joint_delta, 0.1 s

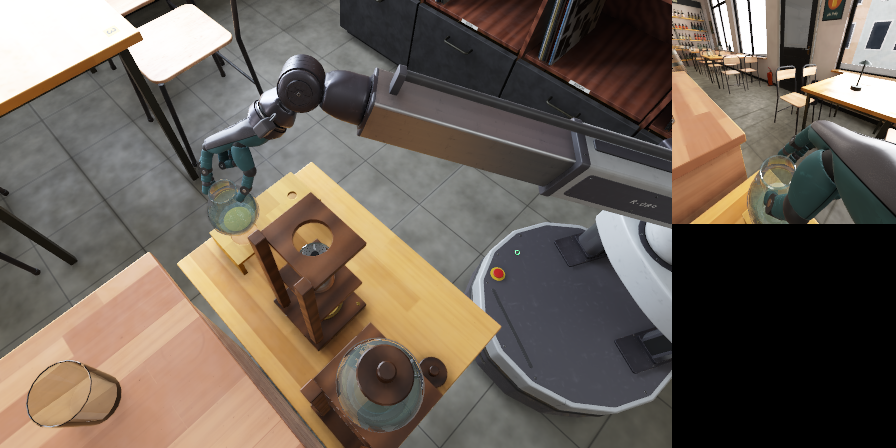R joints 24 105 307 22 -61 20, 909 -267 209, 32 47 -82, 82 -57 -1, 44, tips 16 18 122, 23 78 124, 5 75 123, -8 28 66, -17 31 57. Torso joints 384. Base. Camera 817 157 789, -11 -46 -88, -96 27 -2

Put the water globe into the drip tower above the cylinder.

R500500500501500500485t500517496i500498500m500485496r500500497l500501499 B500500500
